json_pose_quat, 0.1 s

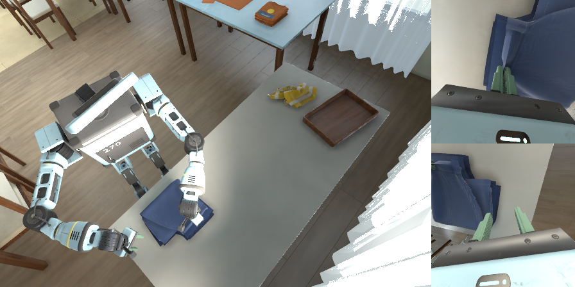R 555 -171 154, -3 25 -97, 48 -85 -23, 49. L 586 105 72, -8 -3 -100, -97 -22 8, 4. Base. Camera 1052 105 1404, -49 21 -84, 55 83 -11
{"right": {"position": [0.555, -0.171, 0.154], "rotation": [0.124, -0.961, -0.246, -0.016], "gripper": 0.049}, "left": {"position": [0.586, 0.105, 0.072], "rotation": [0.034, 0.780, -0.624, -0.021], "gripper": 0.004}, "base": [0.000, 0.000, 0.000]}

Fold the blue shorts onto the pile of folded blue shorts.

{"right": {"position": [0.554, -0.171, 0.154]}, "left": {"position": [0.591, 0.106, 0.071], "rotation": [0.022, 0.781, -0.624, -0.014], "gripper": 0.005}}
